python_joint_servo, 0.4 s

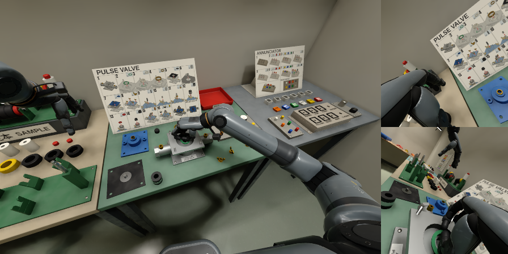R joints 30 48 -34 116 83 -51 -21, 523 -20 73, 3 37 -93, 32 88 36, 0, tips 18 36 108, 24 52 109, 6 44 66, -13 42 58. L joints 72 107 -61 114 -95 65 -134, 520 328 234, 1 -1 -100, -97 -26 0, 96, tips 17 13 122, 29 -106 123, 6 -107 125, -18 -107 121. Torso joints 629. Base. Head -8 45. Camera 130 -12 537, 70 -10 -71, -14 -99 0
right.servo_j([0.530, 0.834, -0.601, 2.029, 1.455, -0.896, -0.375])
right.gripper.move(0.000)
right.move_thumb(0.018, 0.036, 0.108)
right.move_index(0.024, 0.052, 0.109)
right.move_middle(0.006, 0.044, 0.066)
right.move_ring(-0.013, 0.042, 0.058)
left.servo_j([1.252, 1.866, -1.057, 1.983, -1.666, 1.138, -2.335])
left.gripper.move(0.096)
left.move_thumb(0.017, 0.013, 0.122)
left.move_index(0.029, -0.106, 0.123)
left.move_middle(0.006, -0.107, 0.125)
left.move_ring(-0.018, -0.107, 0.121)
torso.move(0.629)
base.move(0.000, 0.000, 0.000)
head.move(-0.139, 0.785)

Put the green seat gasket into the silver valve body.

right.servo_j([0.535, 0.834, -0.597, 2.030, 1.458, -0.899, -0.371])
right.move_thumb(0.018, 0.039, 0.107)
right.move_index(0.024, 0.050, 0.108)
right.move_middle(0.006, 0.044, 0.067)
right.move_ring(-0.013, 0.042, 0.059)
head.move(-0.140, 0.785)
